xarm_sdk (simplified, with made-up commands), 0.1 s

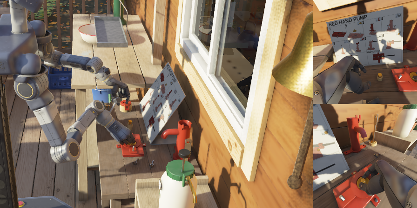R 502 -42 37, 49 29 -82, 51 -86 0, 4, tips 15 33 124, 16 58 126, 6 45 63, -10 43 56, -22 42 50. L 482 176 128, 12 -40 -91, -96 -29 0, 16, tips 15 -25 124, 15 -69 125, 6 -44 74, -10 -40 66, -22 -39 59. Base. Camera 243 -1718 1132, 19 86 -47, 98 -18 6
right.set_servo_cartesian([501.7, -42.1, 36.5, 179.7, -34.8, 31.1])
right.set_gripper_position(34)
right.move_thumb(15.4, 32.8, 124.2)
right.move_index(16.0, 58.1, 125.7)
right.move_middle(6.4, 45.2, 63.0)
right.move_ring(-10.1, 43.5, 55.6)
right.move_little(-21.9, 41.9, 50.4)
left.set_servo_cartesian([481.7, 176.1, 128.2, 180.0, -25.0, -73.2])
left.set_gripper_position(145)
left.move_thumb(14.6, -24.8, 124.2)
left.move_index(15.2, -68.8, 125.0)
left.move_middle(6.2, -43.7, 74.1)
left.move_ring(-9.7, -40.0, 66.1)
left.move_little(-21.6, -39.1, 59.4)
base.move(0.0, 0.0, 0.0)

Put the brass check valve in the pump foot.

right.set_servo_cartesian([501.4, -42.2, 36.0, 179.8, -34.8, 31.1])
right.set_gripper_position(53)
right.move_thumb(15.2, 30.6, 124.2)
right.move_index(15.0, 60.3, 125.8)
right.move_middle(6.3, 44.6, 63.1)
right.move_ring(-10.2, 43.7, 55.5)
right.move_little(-21.5, 41.9, 50.4)
left.set_servo_cartesian([481.8, 175.9, 128.2, 180.0, -25.0, -73.2])
left.move_thumb(14.8, -24.7, 124.2)
left.move_index(14.3, -69.5, 124.9)
left.move_middle(6.2, -43.6, 74.1)
left.move_ring(-9.8, -40.0, 66.5)
left.move_little(-21.2, -39.0, 58.8)
base.move(-0.1, -0.2, 0.0)
